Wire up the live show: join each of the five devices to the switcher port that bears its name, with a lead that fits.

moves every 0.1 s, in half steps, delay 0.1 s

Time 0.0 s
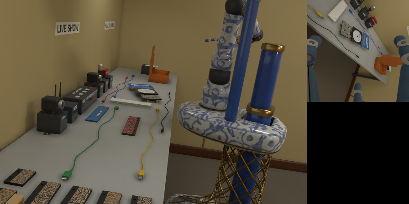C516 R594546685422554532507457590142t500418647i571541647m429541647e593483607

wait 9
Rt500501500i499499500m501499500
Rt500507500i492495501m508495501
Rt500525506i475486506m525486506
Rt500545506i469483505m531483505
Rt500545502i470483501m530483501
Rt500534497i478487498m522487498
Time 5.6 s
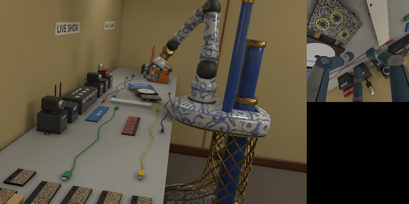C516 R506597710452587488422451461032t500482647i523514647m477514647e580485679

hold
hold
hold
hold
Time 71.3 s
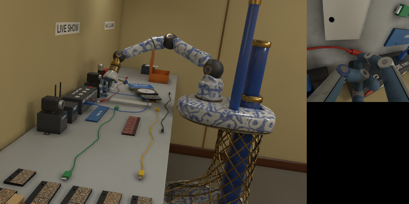C516 R445622679478585452464447423014t500528602i509503645m494503646e533539719

Rm493504500
hold
hold
hold
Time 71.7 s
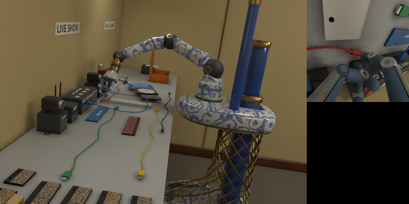C516 R445622679478585452464447423023t500528602i513508647m488507646e533539719

Rm499501500
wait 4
R503506511501500498500
R505512519504502498500
R506518522
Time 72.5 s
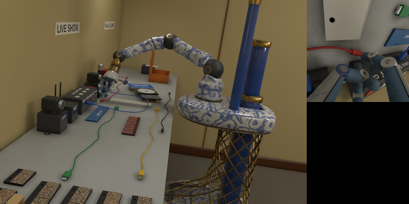C516 R445622679478585453464448423023t500528602i513508647m487508646e533539719

R506520517505502499500
R504526509
R501526498504502498500
R503518488
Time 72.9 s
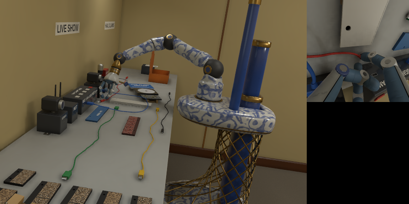C516 R446627683478587455462451422023t500528602i513508647m487508646e533540720

R507508476
R510502471
R512500472i502500500m499500501
R518500473i503500501m499499501
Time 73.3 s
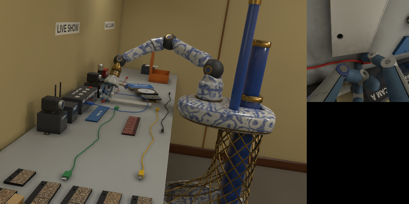C516 R447629679479587456461451422023t500528602i512508646m487508646e532539718

R520500474
R520498477i501500500
R518494481i499500499
R510484487i499500500m501499500
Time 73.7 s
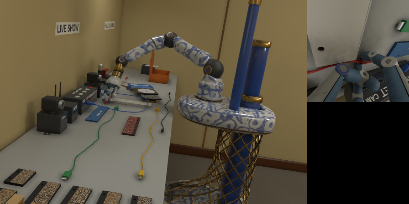C516 R451629673479587457461452422025t500528602i515508647m486508647e534536718

R501474491i499500500
R496470491m501500499
R493472489
R494476490m500501500
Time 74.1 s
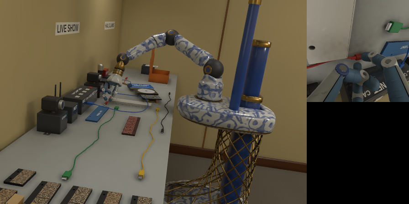C516 R452625671479587456461451422023t500528602i514508647m487507647e535532717

R496482491
R499488495
hold
hold
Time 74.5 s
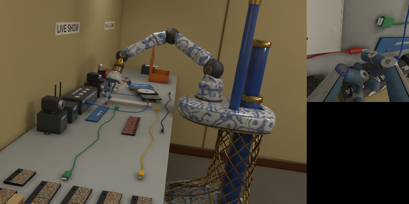C516 R451620669479587456461452422024t500528602i514508647m487508647e535530715

hold
Ri509506500m490506500
hold
hold
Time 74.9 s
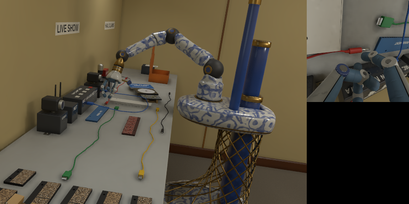C516 R451620669479587456461451422026t500528602i515509647m485509647e535530715

hold
hold
Ri501500500
hold
hold
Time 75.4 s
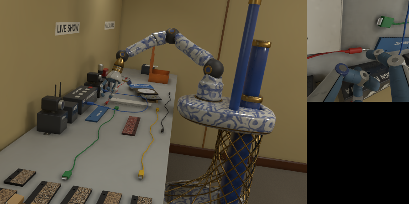C516 R451620669479587456461451422038t500528602i523513647m477513647e535530715

hold
R499498502502492501500
R496494502503484499500
R495492504504476498500
